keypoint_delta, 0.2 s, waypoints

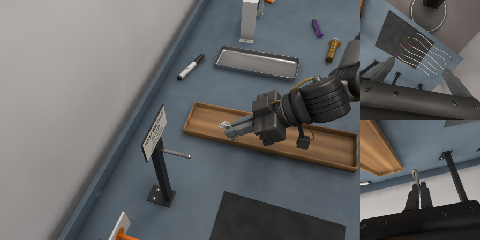R 67 577 441, -82 56 13, -20 -6 -98, 6. L 157 312 30, 0 100 0, 0 0 -100, 110. Camera 1563, -7 77 64, 100 9 0

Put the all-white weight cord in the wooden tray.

R513507556551553494550555503 L500500500
